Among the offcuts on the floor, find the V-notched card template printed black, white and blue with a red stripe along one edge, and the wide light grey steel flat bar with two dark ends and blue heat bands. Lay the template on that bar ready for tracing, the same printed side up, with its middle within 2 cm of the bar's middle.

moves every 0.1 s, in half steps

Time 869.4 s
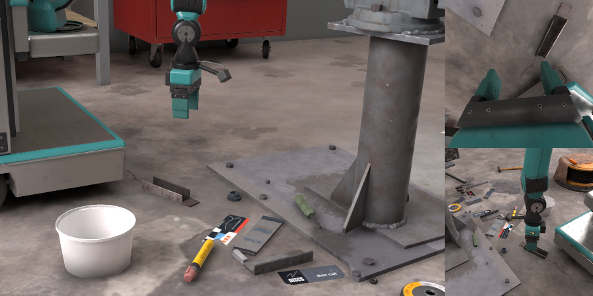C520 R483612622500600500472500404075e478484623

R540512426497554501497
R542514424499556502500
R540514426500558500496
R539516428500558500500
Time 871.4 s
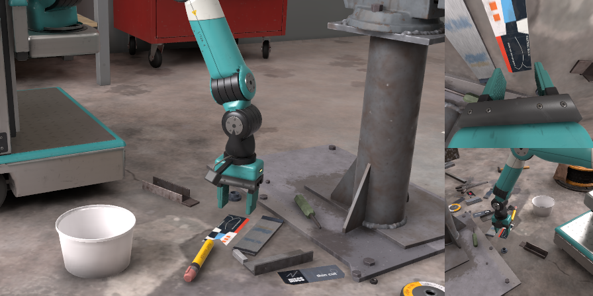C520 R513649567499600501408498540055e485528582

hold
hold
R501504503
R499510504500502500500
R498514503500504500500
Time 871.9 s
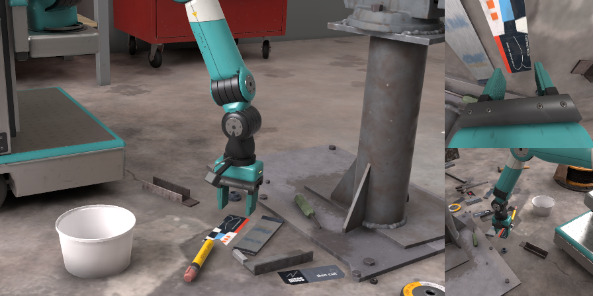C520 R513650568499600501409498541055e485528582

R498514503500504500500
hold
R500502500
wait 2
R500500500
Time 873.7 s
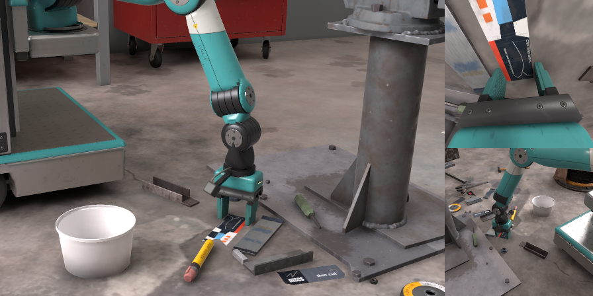C520 R513656568499600501409499542055e486534582

hold
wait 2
R499502502
R497506501
R497508501
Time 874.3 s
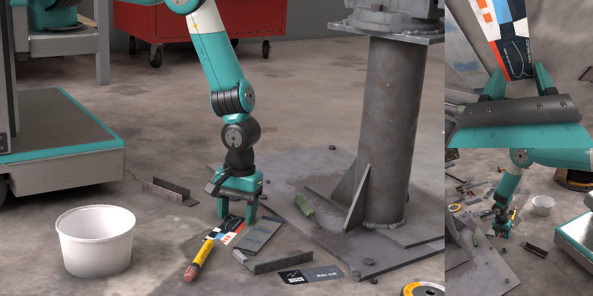C520 R513656568499600500409499542054e486534582

R497510501
hold
hold
R496502502
R496496502
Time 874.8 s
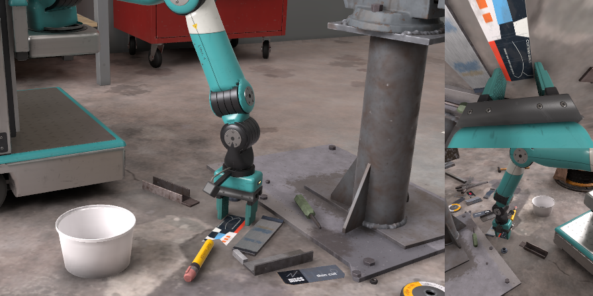C520 R513656568500600500409500542055e486534582

R497488501
R500484500
R500488500
hold
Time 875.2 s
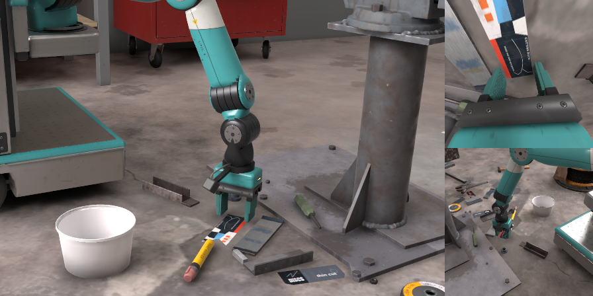C520 R513653568499600501409499542055e486532582

hold
hold
R497504498
R496506495
R496508495498498499500
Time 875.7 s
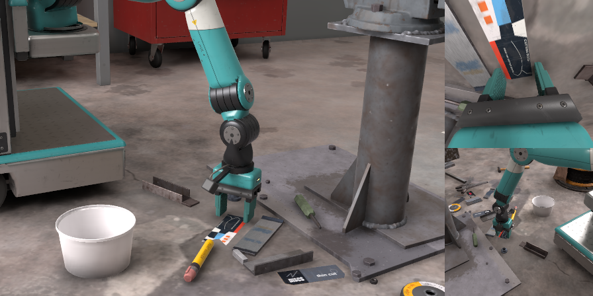C520 R512654568499600501409498542055e485532582

R498508496
R497508498
R498506499
R500506500
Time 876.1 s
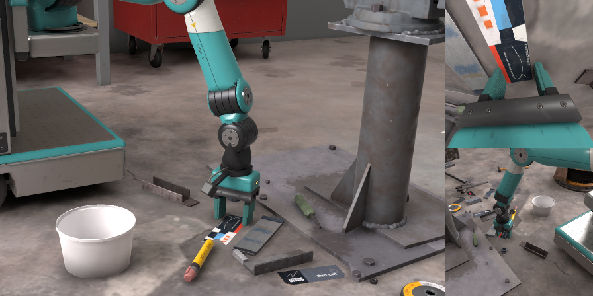C520 R512655567499600500409499541055e485534581

R500506500
R499508502
R499510502
hold
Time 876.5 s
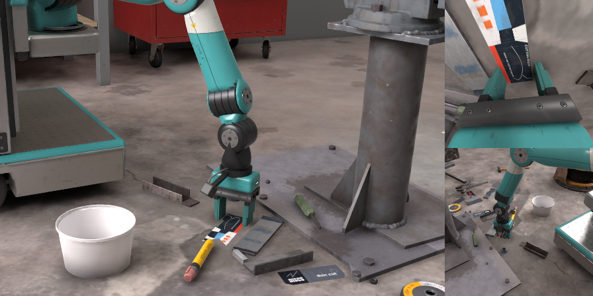C520 R512656567500600500409500541054e485534581

hold
R497510501501500503497
hold
R496510502501500503497
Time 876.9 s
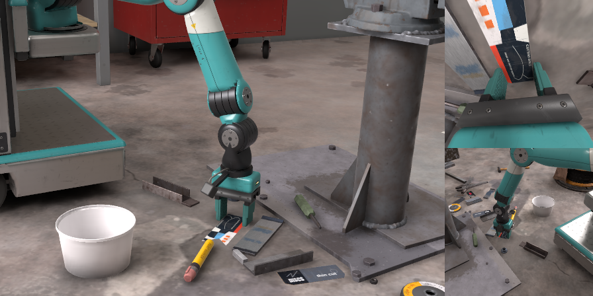C520 R512656567500600500409500541051e485534581

hold
hold
R496510502502502501497
hold
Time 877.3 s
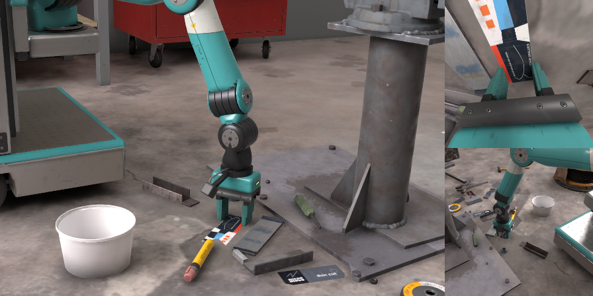C520 R512656567500600500409500542046e485534581

R495510504501504503497
R495510504502506501500
R497510505502506501497
hold
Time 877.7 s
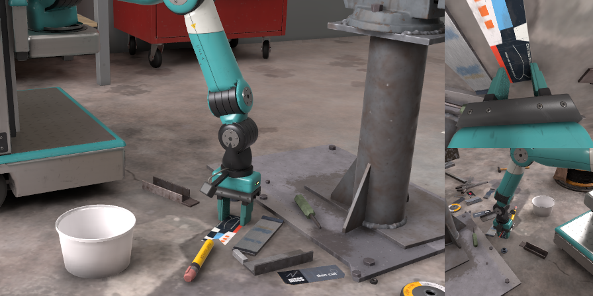C520 R512656567500600500410500545041e485534581

R498510503503502502497
hold
R495510504502502501497
hold
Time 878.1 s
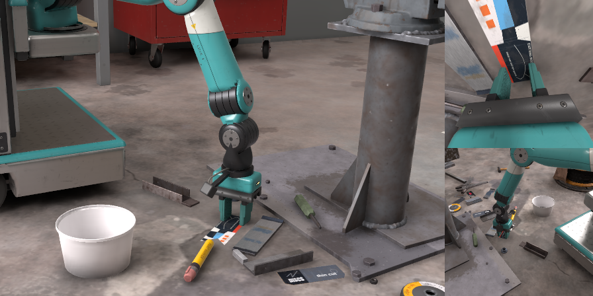C520 R513656567500600500411500545036e485534581

R493510503502500501497
hold
R495510504502500501497
hold
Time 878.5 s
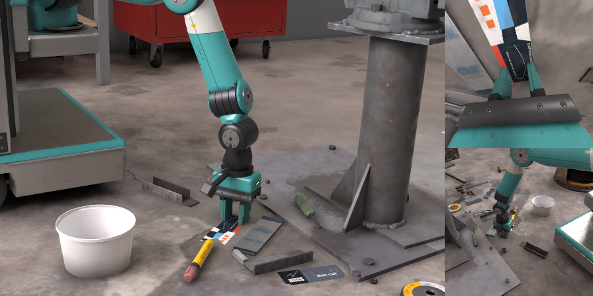C520 R513656567500600500411500545031e485534581

R495508504
R495504504
R495496504502500501524
R493490503502496501500
R494486501499492502500
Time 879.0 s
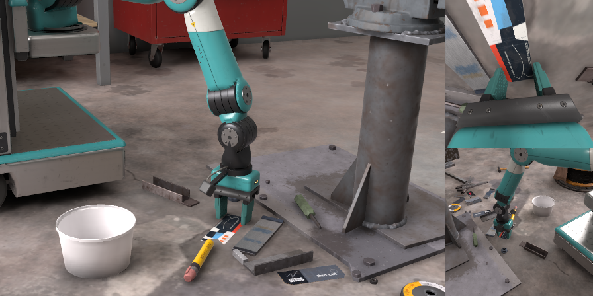C520 R512655568500600501410499544055e485533581

R497490501499494502500
hold
hold
hold
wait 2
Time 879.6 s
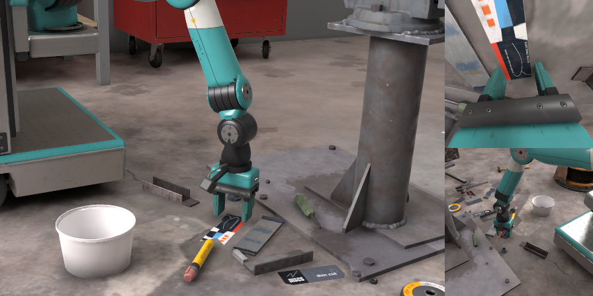C520 R511653568499600500409499541055e485531581

R500506500
R500512500500502500500
R500512500
R500506500
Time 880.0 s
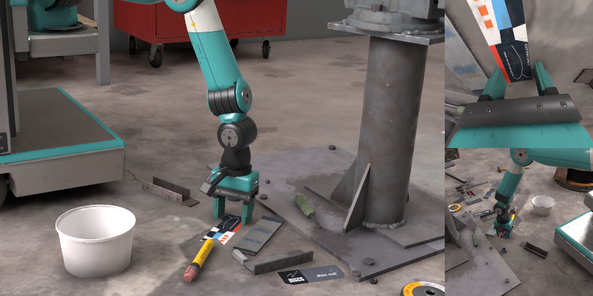C520 R511656568499600500409499542055e485533581

R500506500
R498506499
R497508501
R497510501
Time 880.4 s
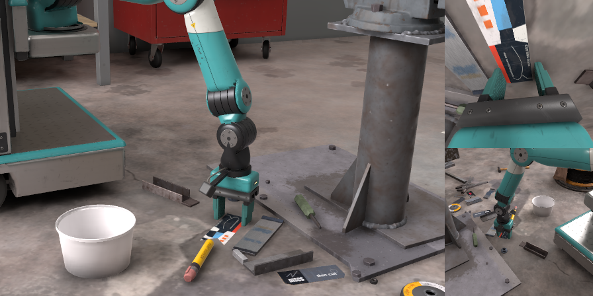C520 R511656568500600500409500542055e485534581

hold
R497510501
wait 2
R497510501501502503497
hold
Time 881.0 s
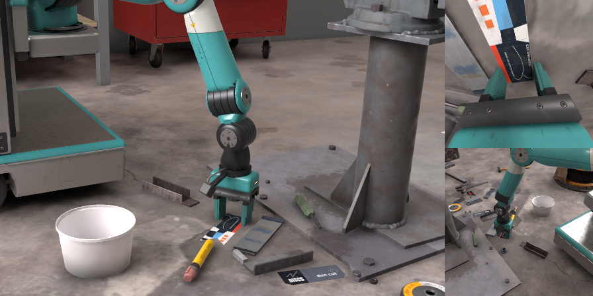C520 R512656567500600500409500542052e485534581

R496510502501500503497
hold
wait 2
R496510502501504503500
hold
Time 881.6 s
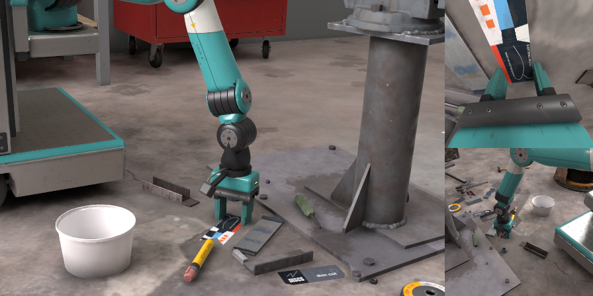C520 R512656567500600500410500543050e485534581

R496510502503506502500
R498510503504508501500
hold
R496510502502502501497
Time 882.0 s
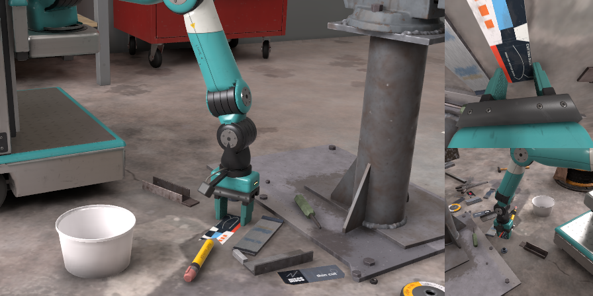C520 R512656568500600501411500546049e485534581

R496510502502502501496
hold
hold
hold
hold
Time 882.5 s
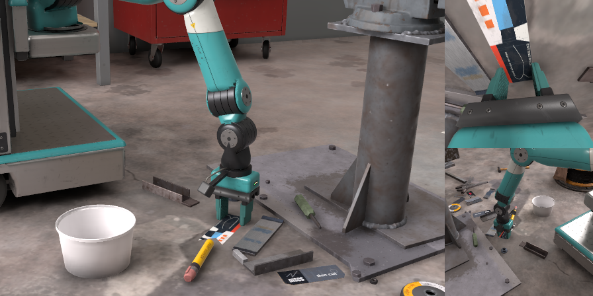C520 R512656568500600501411500546046e485534581

R496510502502500501497
hold
R496510502502500501497
hold
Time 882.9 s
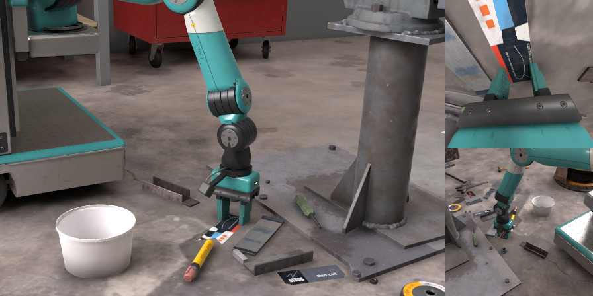C520 R512656567500600500411500546041e485534581

R496510502502500501497
hold
R495506504
R495500504
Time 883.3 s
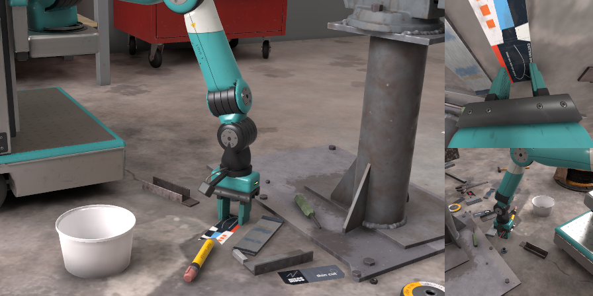C520 R512656568500600500411500546038e485534581

R493494503502498501517
R496488499501492503500
R497486498499492502500
hold
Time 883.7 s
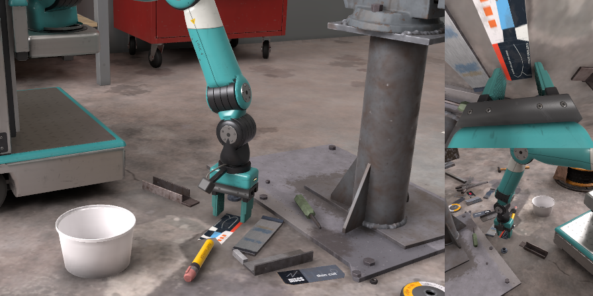C520 R511654568499600500410499543055e485531581

hold
hold
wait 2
R501506503
R501512503502502501500
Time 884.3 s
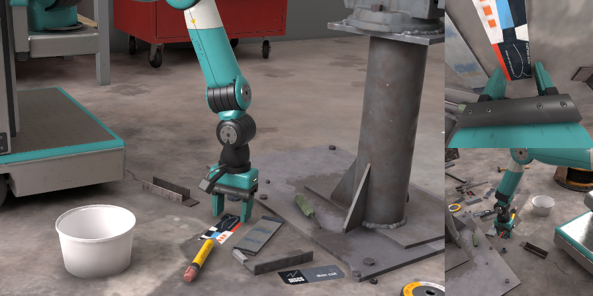C520 R511654568499600500410499543055e485532581

R501512503
R500506500
R500504500
R500506500
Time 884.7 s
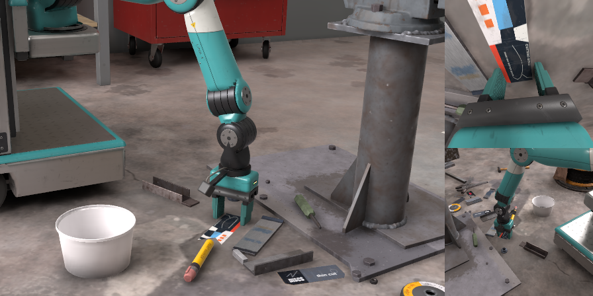C520 R511656568498600501410498543055e485533581

R497508501
R497510501
hold
hold
R497510501502500501497
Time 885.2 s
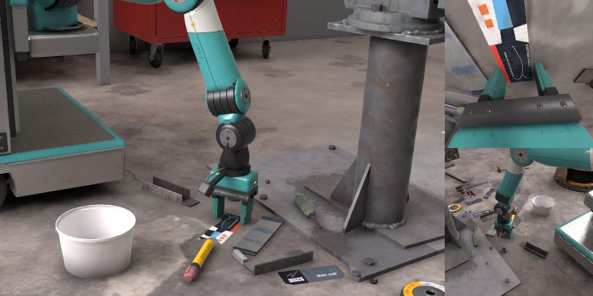C520 R511656568499600500410499543054e485533581

hold
hold
R497510501501500503496
hold
hold
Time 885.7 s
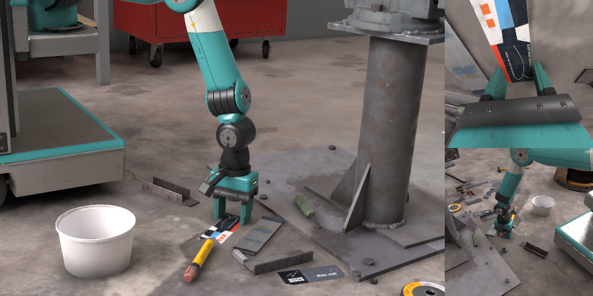C520 R511656568500600500410500543051e485533581

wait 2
R496510502501500503497
R496510502501500503496
hold
R496510502
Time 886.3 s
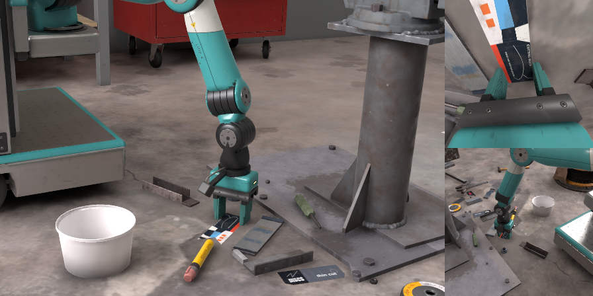C520 R511656568500600500410500543049e485533581

hold
R496510502503502502500
R496510502503504502500
R496510502501504503500
R498510503501506503500
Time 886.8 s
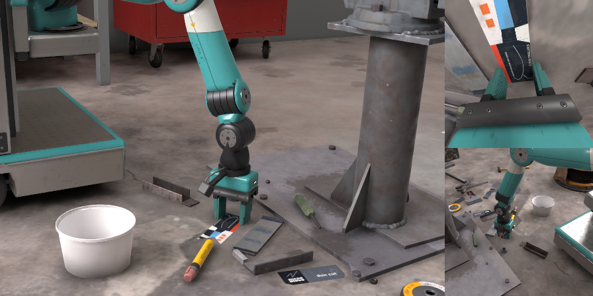C520 R511656568500600500410500545049e485533581

R498510503503508502500
hold
hold
hold
R497508501507504500497
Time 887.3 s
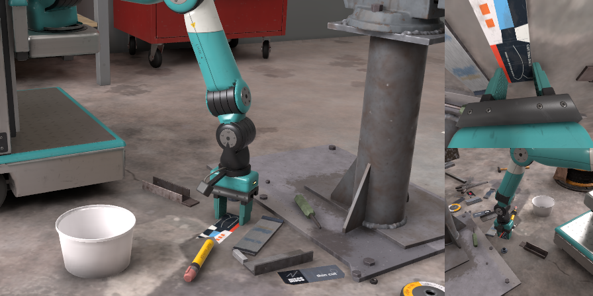C520 R511656568500600501412500547048e485533581

R499508502512506496500
R499506502517506492500
R497506501520506492500
R497506501523506491500
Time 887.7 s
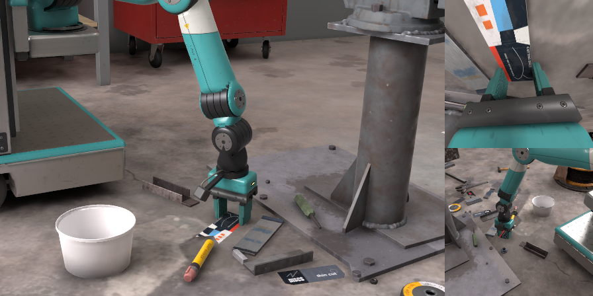C520 R512655568506599510413500549048e482533576

R497506501525506488500
R497506501525506488500
R496506499524504490500
R494508501516500494500
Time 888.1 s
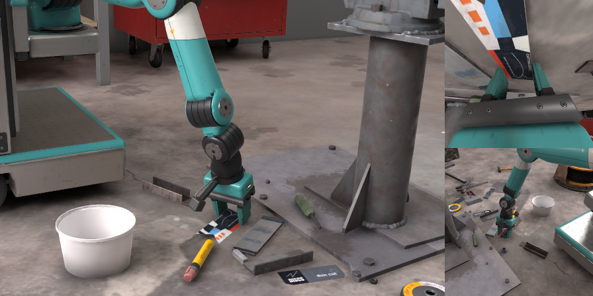C520 R512654568516595527414500551047e477535568

R493510500507494500500
R492510502502492504497
R492512502502490504500
R492512502502490504500
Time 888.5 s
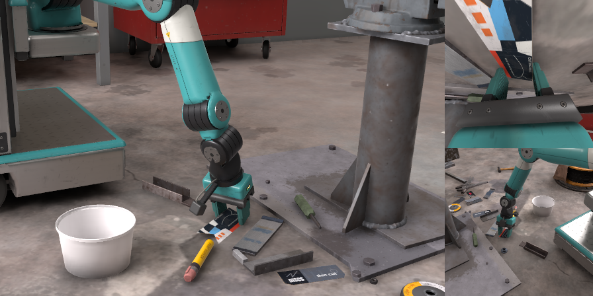C520 R511654568515594529411500546046e476536567

R492510502502490504500
R492512502503490502500
R492512502503490502500
R493512500502492504500
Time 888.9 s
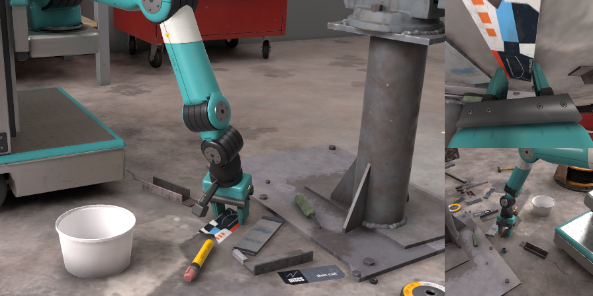C520 R511654568514594531409500541046e476537567

hold
hold
hold
R494510501502498504495
hold
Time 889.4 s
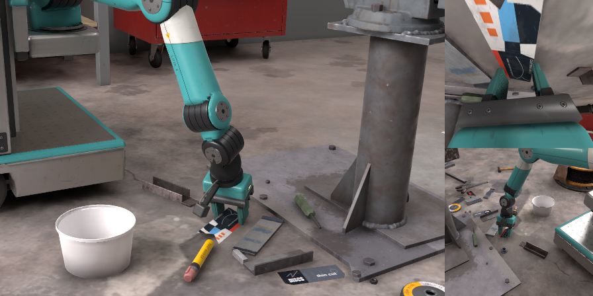C520 R511654567513594531408500538045e476537567

R494508501501500503495
R496508502
R496506502503500502495
R496504502
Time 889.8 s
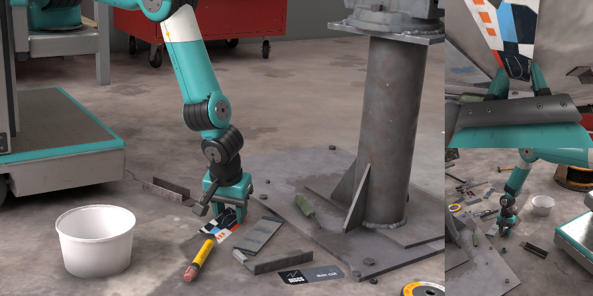C520 R510653567513594531408500539041e476536567

R497504501501500503495
R499500502
R499500502502498501495
R499498502
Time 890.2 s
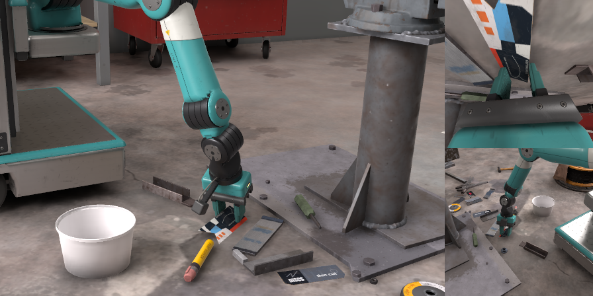C520 R510653568512594531408499539035e476535567

R500498500502500501495
R500494500
R500494500500500500495
R500492500
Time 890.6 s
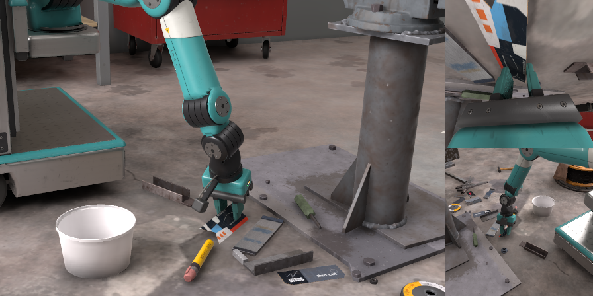C520 R510651568512594531408499538026e476534567

R499494502502500501495
R500490500
R499490502502500501495
R500488500
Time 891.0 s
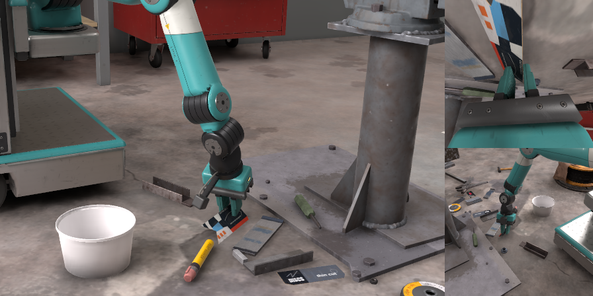C520 R510649568512594532408499538017e475532567

R500488500500500500495
R500486500
R499486502500500500497
R500482500
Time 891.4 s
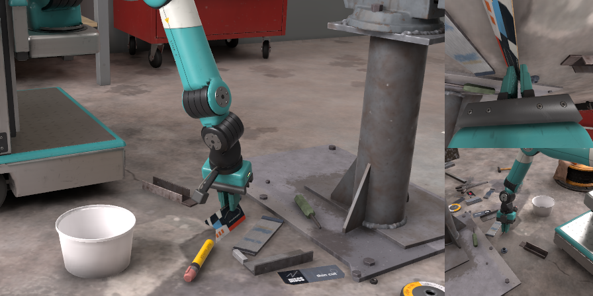C520 R510646568512594532408499539009e475529567

R500478500500500500497
R500478500
R500478500501498503497
R500478500
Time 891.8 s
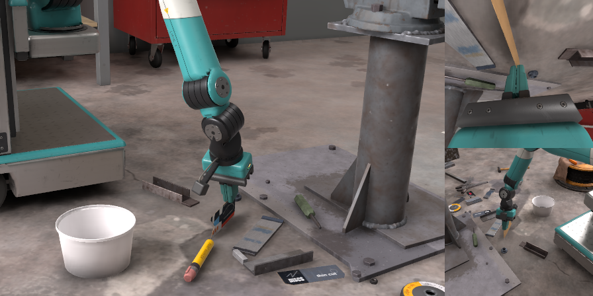C520 R510641568511594532408498538000e475524567

R500486500500500500500
R500494500
hold
hold
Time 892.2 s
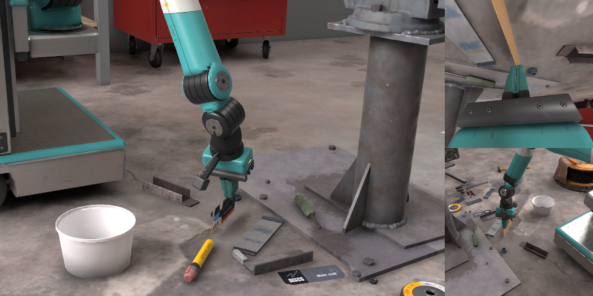C520 R510639568511594532408498538000e475523567

R507500497493502488500
R514498493490502476500
R519498489487502472500
R526498486486502471500
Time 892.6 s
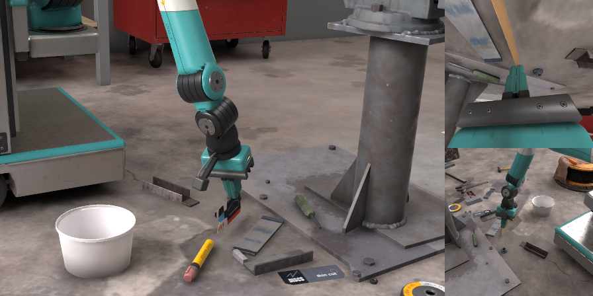C520 R513639566525593525409514539000e474521567

R536500483487502469500
R541504479489502471500
R543510479486504471500
R541516479486504471500
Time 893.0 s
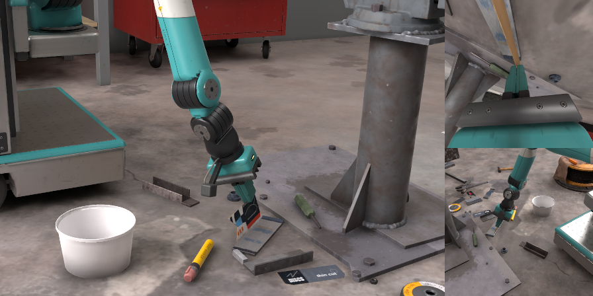C520 R521640562545588515415537538000e474524566

R533518484489502471500
R523520487487502472500
R516516491486504471500
R511514495487504472500
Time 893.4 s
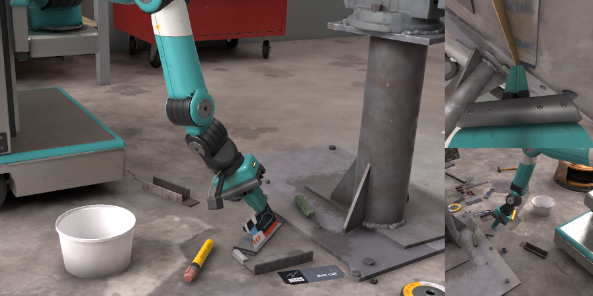C520 R527643559561579508425555535000e473533563

R504512498492502483500
R503512499
hold
R500508500
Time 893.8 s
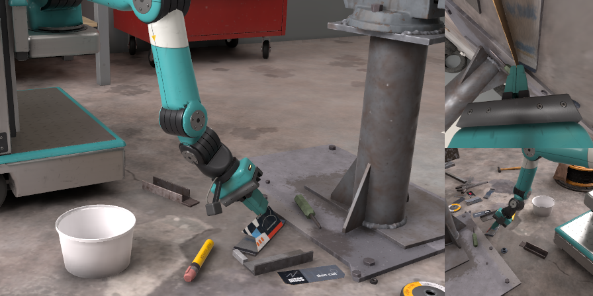C520 R528645559570572502432565533000e472536563

hold
hold
R499500502502500501514
R499498502502500501516
